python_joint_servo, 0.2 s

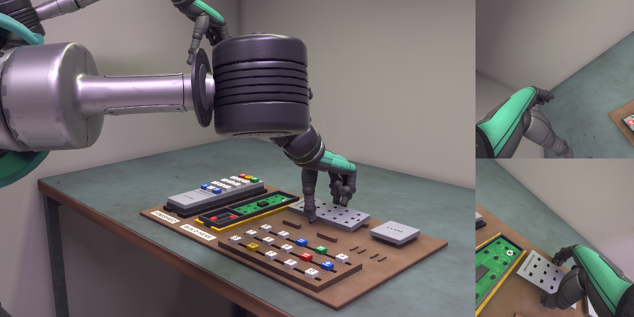R joints 109 53 -113 96 50 -46 66, 650 -247 29, 13 -1 -99, 99 -3 13, 67, tips 15 6 125, 24 87 126, 6 88 125, -10 40 66, -21 39 59. L joints 116 24 -80 61 71 -80 37, 701 126 281, 0 0 -100, -100 0 0, 96, tips 15 12 123, 21 -106 124, 4 -106 125, -13 -107 122, -28 -104 102. Torso joints 181. Base. Camera -118 -800 378, 67 69 -26, 71 -70 -1
right.servo_j([1.906, 0.930, -1.973, 1.671, 0.879, -0.800, 1.153])
right.gripper.move(0.067)
right.move_thumb(0.015, 0.006, 0.125)
right.move_index(0.024, 0.087, 0.126)
right.move_middle(0.006, 0.088, 0.125)
right.move_ring(-0.010, 0.040, 0.066)
right.move_little(-0.021, 0.039, 0.059)
left.servo_j([2.020, 0.415, -1.399, 1.066, 1.246, -1.397, 0.647])
left.gripper.move(0.096)
left.move_thumb(0.015, 0.012, 0.123)
left.move_index(0.021, -0.106, 0.124)
left.move_middle(0.004, -0.106, 0.125)
left.move_ring(-0.013, -0.107, 0.122)
left.move_little(-0.028, -0.104, 0.102)
torso.move(0.181)
base.move(0.000, 0.000, 0.000)

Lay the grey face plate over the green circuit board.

right.servo_j([1.899, 0.928, -1.974, 1.665, 0.874, -0.795, 1.156])
right.move_index(0.024, 0.088, 0.126)
right.move_middle(0.006, 0.088, 0.126)
left.servo_j([2.018, 0.414, -1.400, 1.063, 1.245, -1.396, 0.647])
